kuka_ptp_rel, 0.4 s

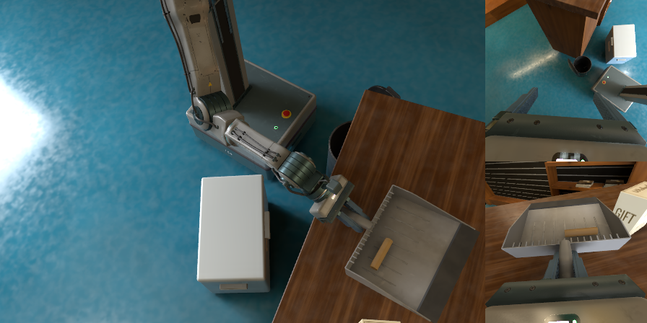R joints 37 31 72 39 -54 -14, 813 -511 1051, 85 3 -53, 4 -100 0, 22. L joints 14 111 126 -62 63 -27, 441 385 1284, 34 -27 -90, -83 -54 -15, 110. Torso joints 820. Camera 891 -876 2113, -35 29 -89, 80 59 -13

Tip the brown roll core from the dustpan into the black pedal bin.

R: PTP_REL {A1 -0.15, A2 0.04, A3 0.25, A4 0.07, A5 0.54, A6 -0.09}
R: GRIP(0.0)
L: PTP_REL {A1 0.16, A2 -0.14, A3 0.07, A4 -0.09, A5 0.17, A6 0.11}
